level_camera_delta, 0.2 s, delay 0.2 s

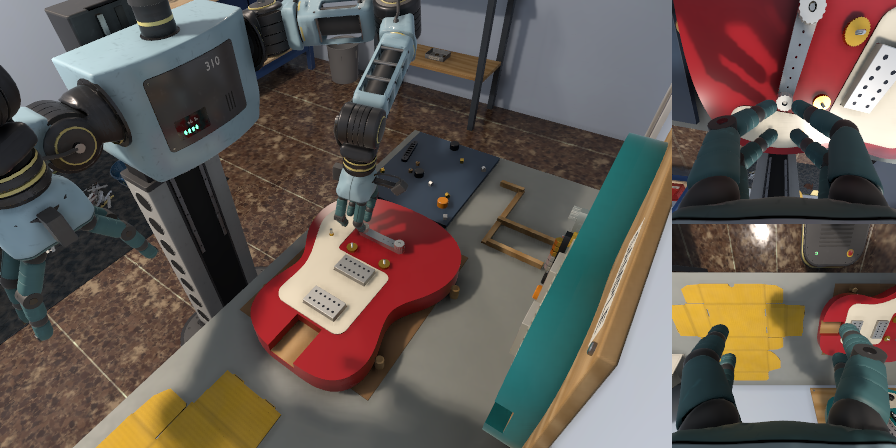R -305 363 297, 0 100 0, 60 0 80, 112, tips 19 -66 131, 19 66 131, -19 66 131, -19 -66 131. L -3 603 618, -8 100 4, -41 0 -91, 14, tips 19 15 131, 19 -15 131, -19 -15 131, -19 15 131. Base. Camera 684, -5 71 71, 100 7 0

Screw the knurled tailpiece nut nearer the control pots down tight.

R500500500t500500500i500500500m500500500r500500500 L501500482500379499501t500501500i500500500m500500500r500500500 B500500500
